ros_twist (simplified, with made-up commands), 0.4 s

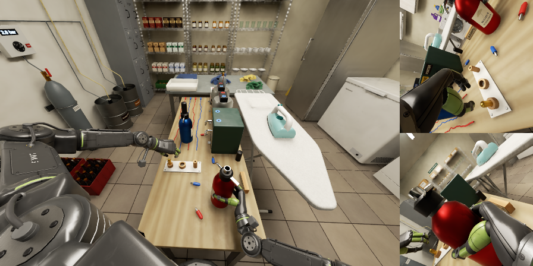R 424 112 112, 22 97 -9, 98 -22 0, 89, tips 16 -11 123, 21 94 126, 4 93 126, -12 93 122, -27 92 108. L 444 431 125, 34 21 -92, -54 84 -1, 33, tips 15 -23 124, 23 -71 126, 6 -71 125, -10 -40 66, -22 -39 60. Base. Head 30 39. Camera 96 46 692, 67 39 -63, 50 -87 0

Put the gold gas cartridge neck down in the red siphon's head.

right_twist: {linear: {x: 0.000, y: 0.000, z: 0.000}, angular: {x: 0.00, y: 0.00, z: 0.00}}
right_gripper: {position: 0.075}
right_thumb: {thumb_x: 0.000, thumb_y: 0.000, thumb_z: 0.000}
right_index: {index_x: 0.000, index_y: 0.000, index_z: 0.000}
right_middle: {middle_x: 0.000, middle_y: 0.000, middle_z: 0.000}
right_ring: {ring_x: 0.000, ring_y: 0.000, ring_z: 0.000}
right_little: {little_x: 0.000, little_y: 0.000, little_z: 0.000}
left_twist: {linear: {x: -0.024, y: 0.068, z: -0.054}, angular: {x: 0.05, y: -0.06, z: 0.01}}
left_gripper: {position: 0.033}
left_thumb: {thumb_x: 0.000, thumb_y: 0.000, thumb_z: 0.000}
left_index: {index_x: 0.000, index_y: 0.000, index_z: 0.000}
left_middle: {middle_x: 0.000, middle_y: 0.000, middle_z: 0.000}
left_ring: {ring_x: 0.000, ring_y: 0.000, ring_z: 0.000}
left_little: {little_x: 0.000, little_y: 0.000, little_z: 0.000}
cmd_vel: {linear: {x: 0.000, y: 0.000}, angular: {z: 0.000}}
head: {pan: 0.00, tilt: 0.00}
